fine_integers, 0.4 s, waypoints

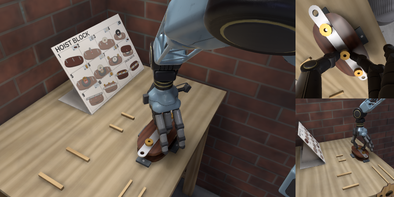R 572 187 76, 1 -1 -100, -93 36 -1, 23, tips 0 -24 176, 30 104 172, 0 22 179, -30 104 172. Camera 160 645 688, 56 -54 -63, -68 -73 2
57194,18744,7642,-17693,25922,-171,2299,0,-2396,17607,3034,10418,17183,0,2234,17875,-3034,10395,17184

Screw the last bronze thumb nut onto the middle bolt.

57134,18761,7700,-22654,21693,-163,2457,0,-2495,17608,3034,10383,17203,0,2336,17877,-3034,10426,17153
